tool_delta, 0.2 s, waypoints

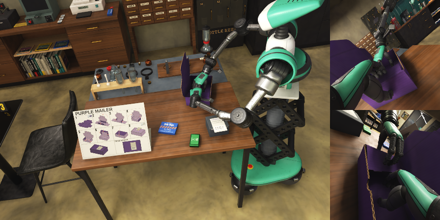R 106 1248 1517, -9 99 -8, -74 -12 -67, 40, tips 15 20 124, 21 74 125, 4 75 126, -13 75 121, -28 76 109. L 88 1207 1410, 8 89 45, -13 46 -88, 54, tips 15 -14 124, 21 -81 125, 4 -85 125, -13 -80 122, -28 -83 109. Base. Camera 2069, -8 67 73, 99 12 0

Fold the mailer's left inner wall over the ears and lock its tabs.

R502495520498501500503t502497501i500500500m500500500l500500500 L495506512488500500499t500497500i500501500m500501500r500503500l500504500 B500500500
